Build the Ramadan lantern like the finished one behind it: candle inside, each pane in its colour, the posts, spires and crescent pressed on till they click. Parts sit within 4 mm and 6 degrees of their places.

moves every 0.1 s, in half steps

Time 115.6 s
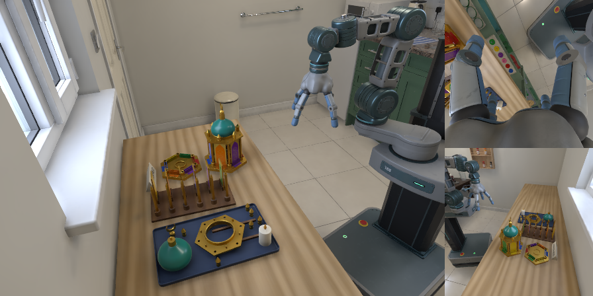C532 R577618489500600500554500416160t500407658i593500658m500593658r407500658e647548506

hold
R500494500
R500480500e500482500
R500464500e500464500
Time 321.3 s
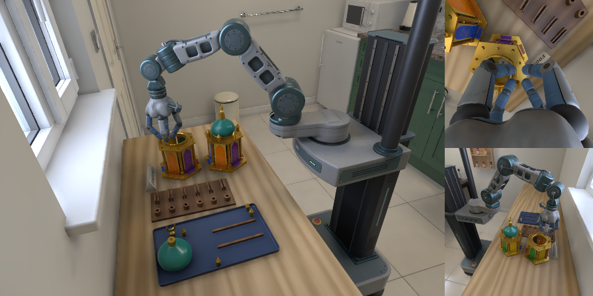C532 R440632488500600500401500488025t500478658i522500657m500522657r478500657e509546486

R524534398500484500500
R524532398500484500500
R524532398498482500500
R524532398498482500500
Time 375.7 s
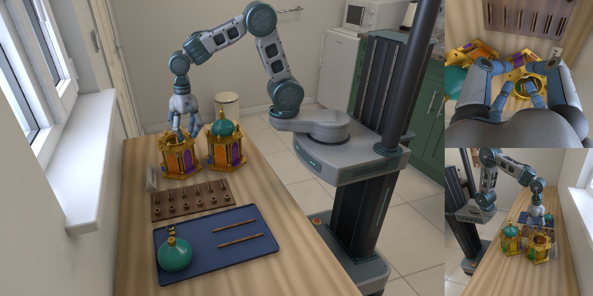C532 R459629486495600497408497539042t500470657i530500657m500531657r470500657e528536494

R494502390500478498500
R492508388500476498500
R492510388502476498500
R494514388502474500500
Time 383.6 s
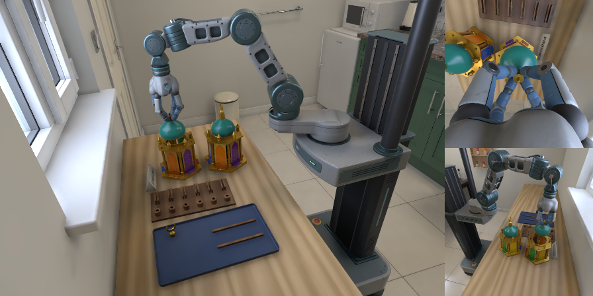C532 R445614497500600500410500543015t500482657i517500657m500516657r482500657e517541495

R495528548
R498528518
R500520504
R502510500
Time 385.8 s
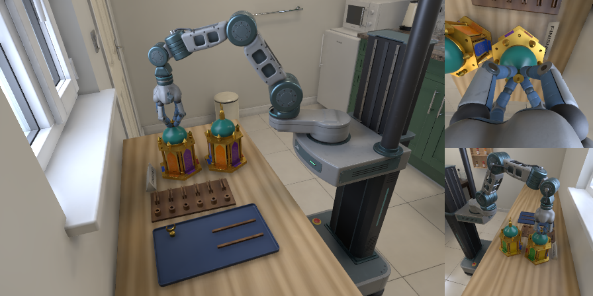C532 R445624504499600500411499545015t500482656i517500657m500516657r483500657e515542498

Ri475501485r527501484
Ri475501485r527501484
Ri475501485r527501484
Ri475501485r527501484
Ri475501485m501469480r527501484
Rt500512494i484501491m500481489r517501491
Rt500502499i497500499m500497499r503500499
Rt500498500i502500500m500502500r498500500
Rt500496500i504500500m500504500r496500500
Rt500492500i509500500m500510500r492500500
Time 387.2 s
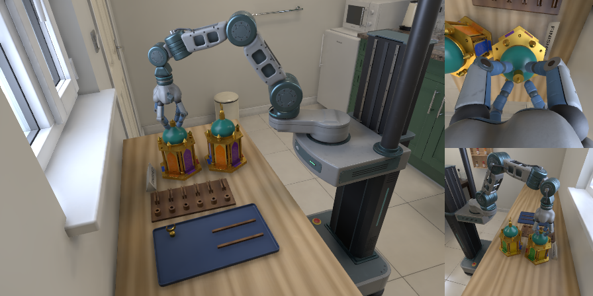C532 R445625504500600500411500545042t500470657i530500657m500531657r470500657e515542498

Rt500500501
R500490500
R500464500
R500442498t500505500i496500500m500495500r504500500
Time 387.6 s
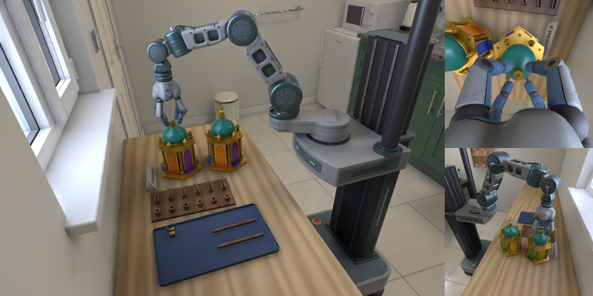C532 R445620504500600500411500545042t500470658i530500657m500531657r470500657e515542498

R500432494500498500500
R500446480500494498500i496500500r504500500
R501478456500486498500t500504498i495500498m500495498r505500498
R501510432500478500500t500501500i499500500m500499500r501500500
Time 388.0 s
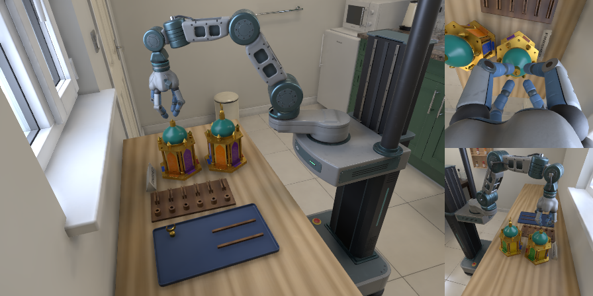C532 R445611497500600500408500539031t500475657i525500656m500525657r475500656e517541496

R504532416500470500500t500505498i493500497m500492497r507500497
R504540414500466500500t500510496i485500494m500484494r515500494
R504542418500464500500t500515493i478500489m500478489r522500489
R503538424500462500500t500495502i505500503m500506503r495500503
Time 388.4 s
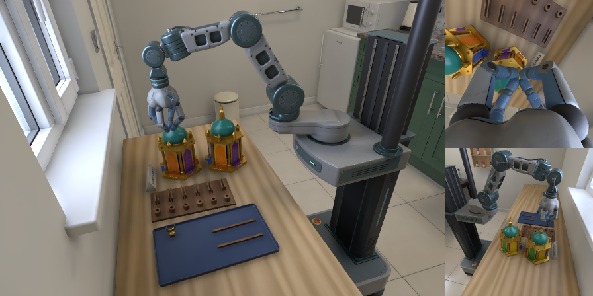C532 R446620480500600500401500514005t500486652i511500651m500511651r489500651e516541488

R503536428500462500500
R503534434500464500500m500514506
R503534436498462500500
R501532436498462500500
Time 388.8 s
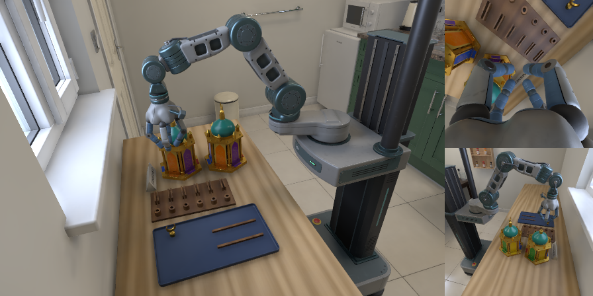C532 R447627465500600500401500486031t500475657i525500657m500525657r475500657e515542482

R503532436500464500500
R501530436500464502500
R503532438500462500500
R503532438500462500500
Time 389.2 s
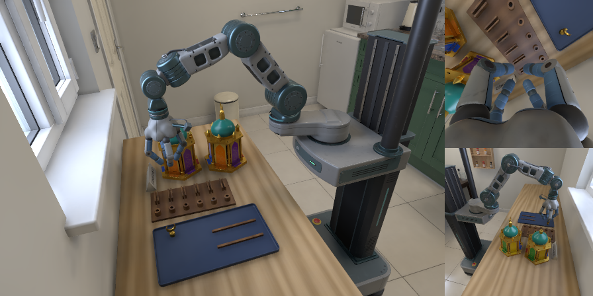C532 R447634452500600501409501459032t500474657i525500658m500525657r475500658e512545475

R503532436500462500500
R501532434498464500500
R501534434498464500500
R501534432500464500500
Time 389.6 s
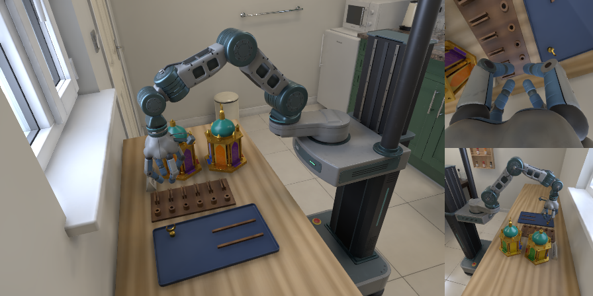C532 R448641438501600500423501436032t500474657i525500658m500525657r475500658e509549467

R503536428500462502500
R503540422500462502500
R504544418500464500500
R504548416500466500500
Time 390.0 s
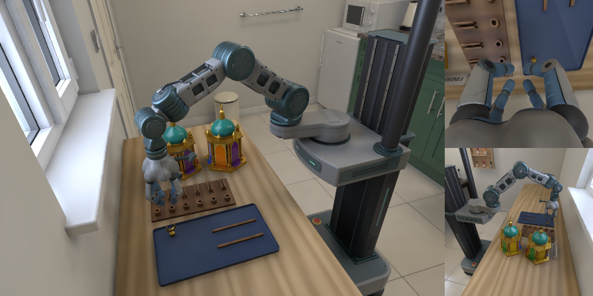C532 R449650421501600501444501417032t500474657i525500658m500525657r475500658e506556456

R503554424498472500500
R503554444498482502500
R501546470500492502500
R500532488
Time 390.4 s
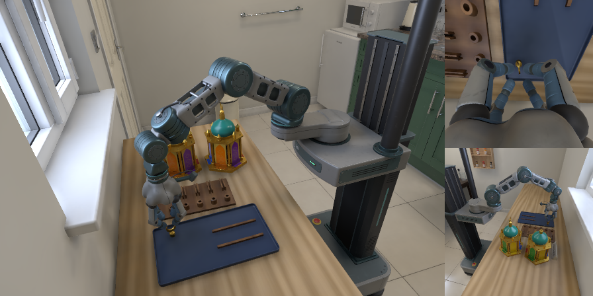C532 R450661410500600501454501411032t500474657i525500658m500525657r475500658e504564447

R500518498
R500510502498500500500
hold
hold
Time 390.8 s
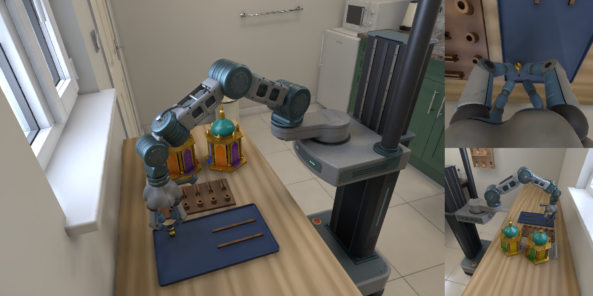C532 R449663410500600500454500411032t500474657i525500658m500525657r475500658e503565447

hold
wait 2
R500516502
R500534502
R498542502
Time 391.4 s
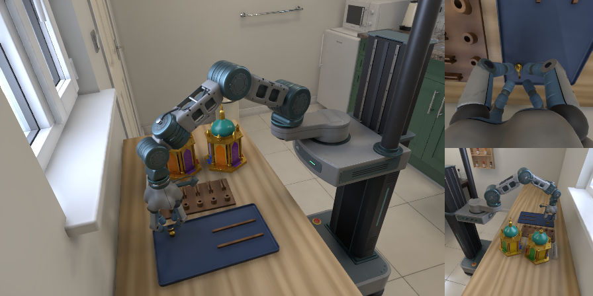C532 R449666411500600500454500411032t500474657i525500658m500525657r475500658e502567446

R500540500
R500536500
R500532500
R500520500
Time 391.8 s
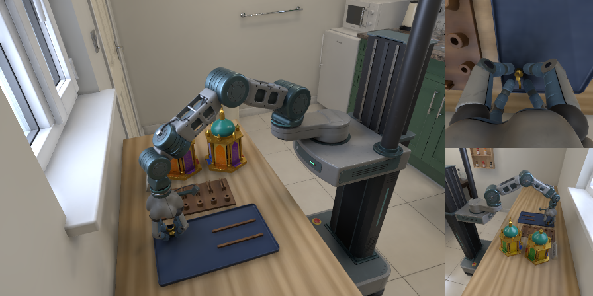C532 R449674411500600500454500411032t500474657i525500658m500525657r475500658e500571445

hold
hold
Rt500505500i495500500m500495500r505500500
hold
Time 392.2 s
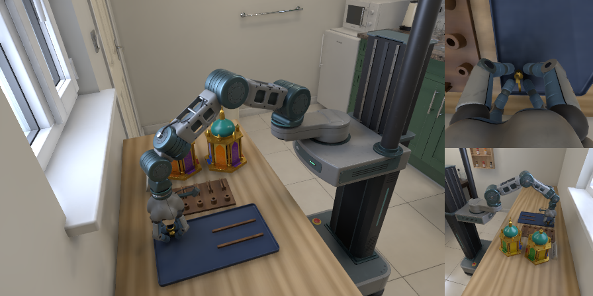C532 R449675411500600500454500411031t500475657i525500658m500525657r475500658e500572445

Rt500505500i495500500m500495500r505500500
Rt500505500i494500500m500495500r505500500
Rt500505500i495500500m500495500r505500500
Rt500505500i494500500m500495500r505500500
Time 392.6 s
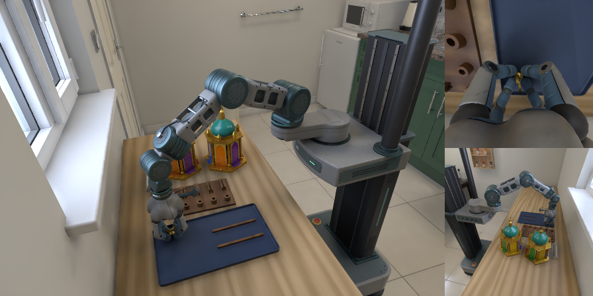C532 R449675411500600500454500411018t500482658i518500658m500519657r481500658e500572445

Rt500505500i494500500m500495500r506500500
Rt500504498i493500497m500494497r507500497
Rt500513493i480500488m500481489r520500488
Rt500521486i468500477m500469478r532500477
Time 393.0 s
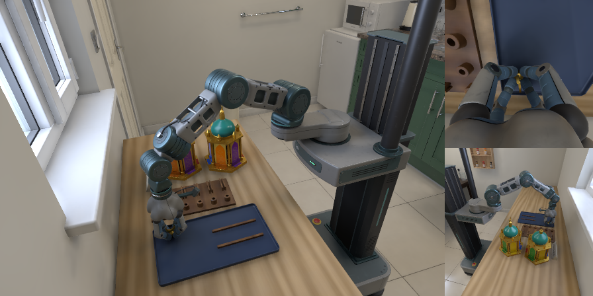C532 R449675411500600500454500411012t500484657i515500658m500516657r484500658e500572445

Rt500523485i465500474m500466475r535500474
Rm500467476r534500475
hold
hold
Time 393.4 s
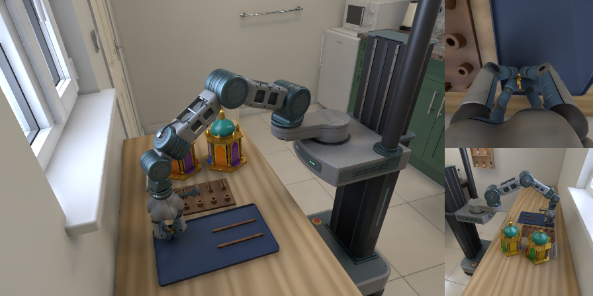C532 R449675411500600500454500411011t500485656i515500657m500515657r485500657e500572445

R500486504
R500472512
R497458532500508500500
R497450554500520500500
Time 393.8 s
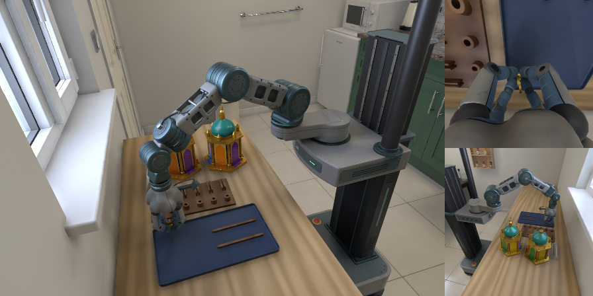C532 R449668415500600500450500413011t500485656i515500657m500515657r485500657e501568448

R497442576500532500500e511452560
R498438590500542498500
R498436594500550498500
R496436592500554500500
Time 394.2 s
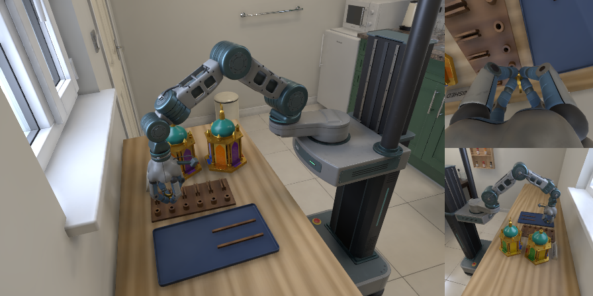C532 R448655434500600499425499434011t500485656i515500657m500515656r485500657e504556461

R496438588502556500500
R496442588500558498500
R496444582500558498500
R496444582500558498500
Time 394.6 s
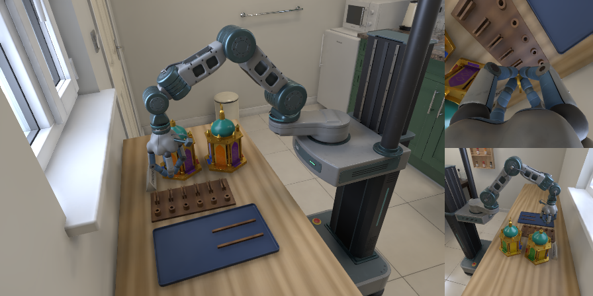C532 R447643452500600500404500471011t500485656i515500657m500515656r485500657e509548473

R498444580500558498500
R496446582502558500500
R496444584502558500500
R496442584500556500500
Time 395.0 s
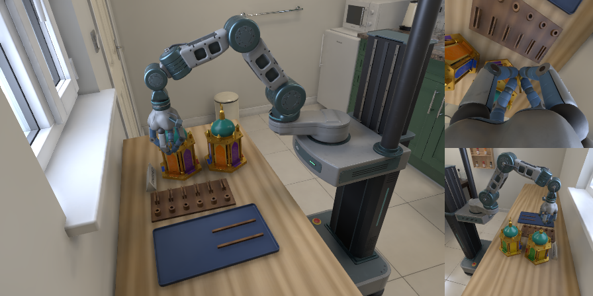C532 R446631470500600500401500514011t500485656i515500657m500515656r485500657e513543482

R496440588500556500500
R496438592500556498500
R496436592500552498500
R496438592500546500500
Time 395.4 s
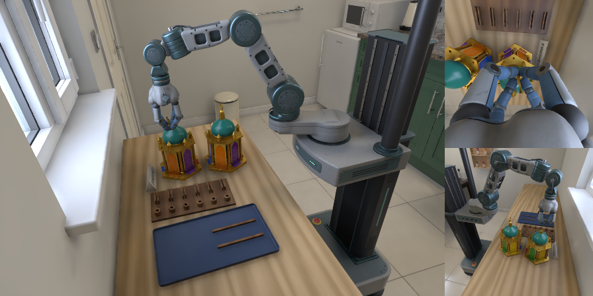C532 R445617489500600500414500551011t500485656i515500657m500515656r485500657e516541490

R496450588500534500500
R497466576502524500500
R497494550502514500500
R500516524
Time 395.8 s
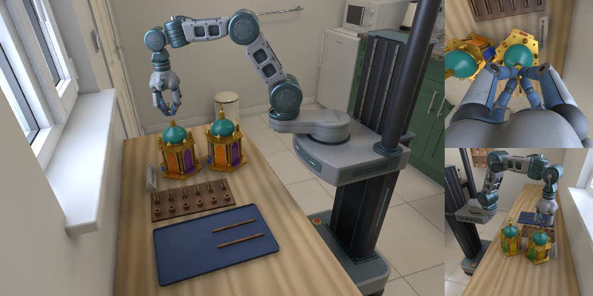C532 R445612503500600500423500564011t500485656i515500657m500515656r485500657e517541496

R500520508
R500514502
hold
Rt500521487m500468478
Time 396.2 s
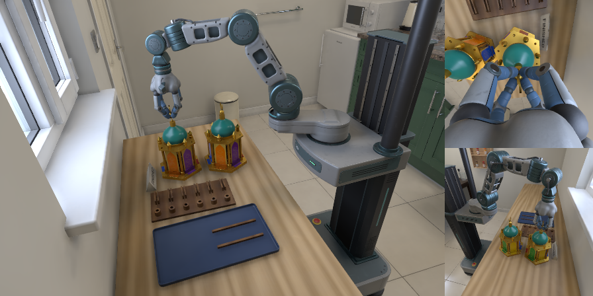C532 R445615504500600500423500564011t500485656i515500657m500515656r485500657e516541497

R500500500
hold
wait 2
R500502500500498500500t500531477i454500457m500456461r545500459
R500504500500494500500t500535472i450500447m500451451r550500449
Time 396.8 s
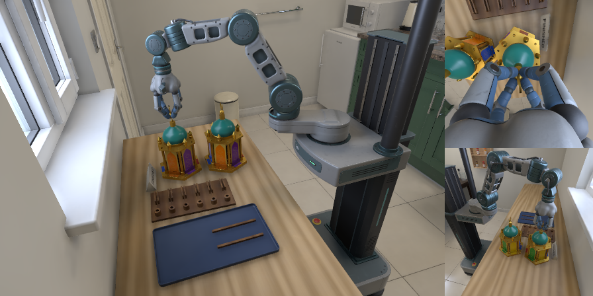C532 R445615504500600500423500563011t500485656i514500657m500515656r485500657e516541497

R500506500500494498500t500536471i449500446m500451450r550500448
R500510500r550500447
R500512500t500535472
R500510500
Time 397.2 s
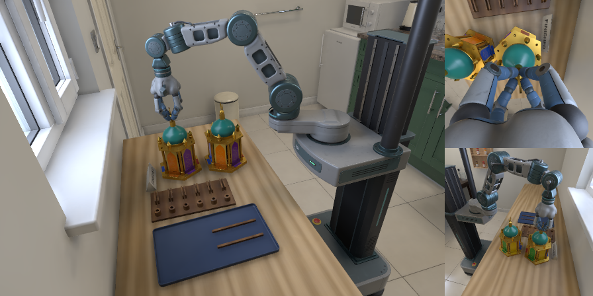C532 R445617504501600500421500562010t500486656i514500657m500515656r485500657e515542497

R500510500
R500512500
R500512500
R502510500
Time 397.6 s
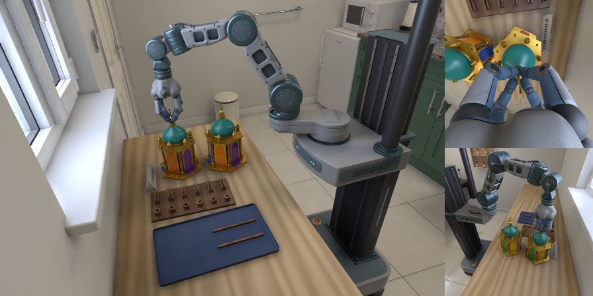C532 R445619504500600500421500562010t500486656i514500657m500515656r485500657e515542497

R500512500
R500516500
R500520500
R500522500
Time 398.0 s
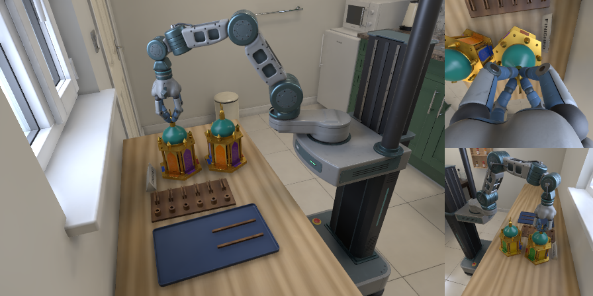C532 R445619504499600500421499562010t500486656i514500657m500515656r485500657e515541497

R500526500t500536471i450500447m500451449r550500448
R500530500
R500532500
R500536500
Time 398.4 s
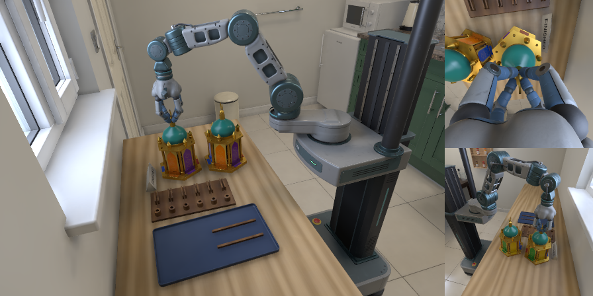C532 R445620504499600501421499562010t500485656i514500657m500514656r485500657e515542497

R496502500500500498500
R498502500
hold
hold
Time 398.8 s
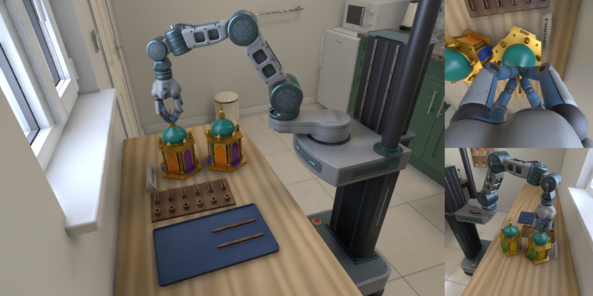C532 R445620504499600501421499562010t500485656i514500657m500514656r485500657e516542497

hold
hold
R500500500500500500500
hold
hold
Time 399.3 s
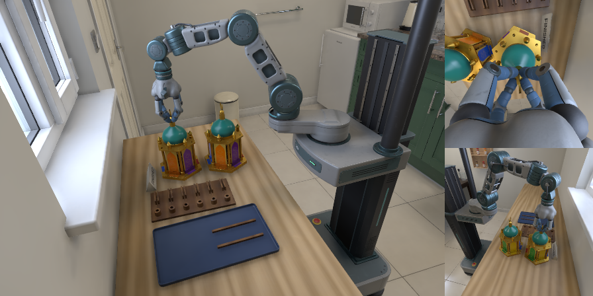C532 R444619504499600501421499562010t500485656i514500657m500514656r485500657e516541496

hold
Rt500529480i458500464m500459465r542500464
Rt500511495i483500491m500484491r517500491
Rt500499500i501500500m500501500r499500500
Rt500497500i503500500m500503500r497500500
Rt500495499i505500499m500505499r496500499
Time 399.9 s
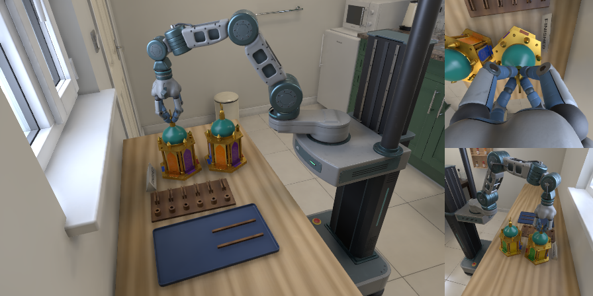C532 R445619504499600501421499562015t500483657i517500657m500517657r482500658e516541496

Rt500492500i510500499m500508500r492500499
Rt500491501i510500500m500509501r491500500
Rt500495501i506500500m500506501r494500500
R500496500t500493501i507500501m500508501r492500501
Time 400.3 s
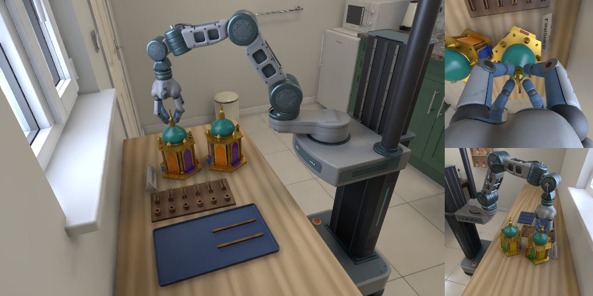C532 R445620504499600501421499562032t500474657i526500657m500525657r474500657e516541497

R500476500498500498500t500483501i517500501m500517501r483500501
R502452498t500482500i518500500m500518500r482500500
R510428492i514500500m500514500r486500500
R522416480
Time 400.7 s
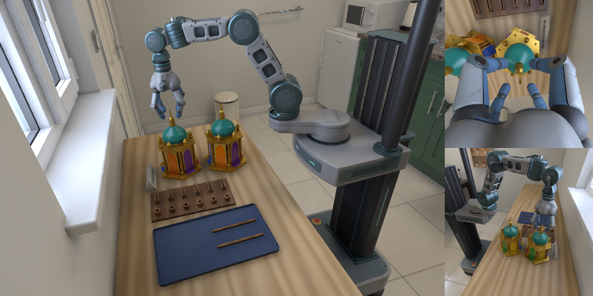C532 R445610503500600500421500562065t500457657i542500657m500542657r458500658e517540496

R541424463t500498500i503500500m500503500
R557444447
R569470435
R575488431
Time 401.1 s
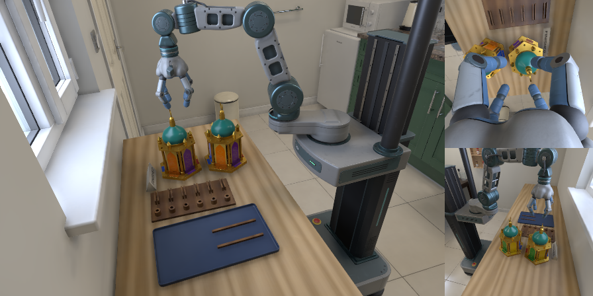C532 R455598495499600500421500562070t500455657i544500657m500544657r456500658e529535491

R577498429
R577500429
R577500429
R575500429
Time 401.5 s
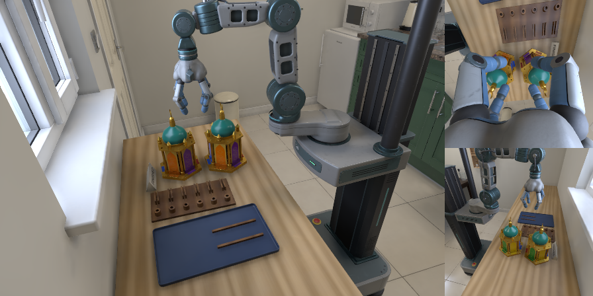C532 R473598478499600500421499562070t500455657i544500657m500544657r456500658e546531486

R571500433
R565500439
R551500453
R535500469
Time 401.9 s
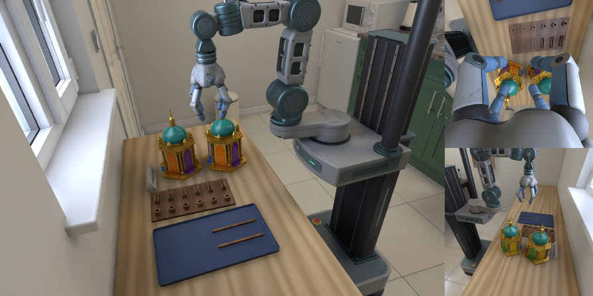C532 R487598466499600500421499562070t500455657i544500657m500544657r456500658e557532484

R516500484
hold
hold
hold
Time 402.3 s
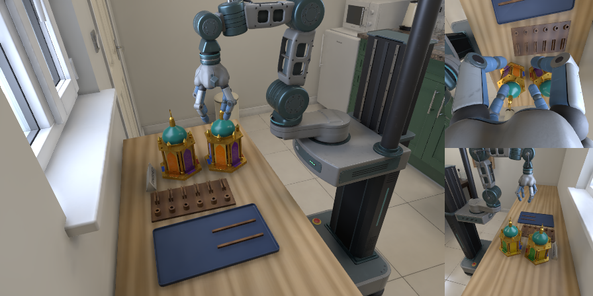C532 R490598464500600500421500562070t500455657i544500657m500544657r456500658e559532484

hold
hold
hold
hold
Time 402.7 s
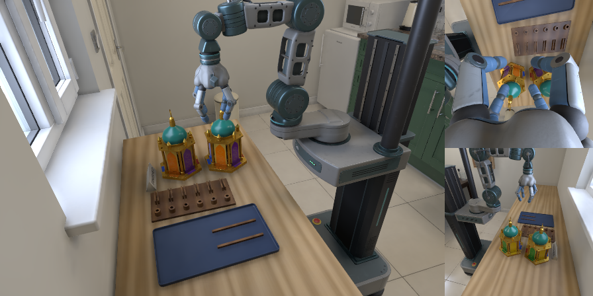C532 R489598464500600500421500562070t500455657i544500657m500544657r456500658e559532484

hold
hold
hold
hold
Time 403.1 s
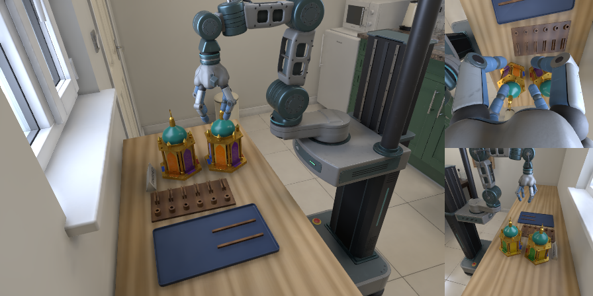C532 R489598464500600500421500562070t500455657i544500657m500544657r456500658e559532484

done
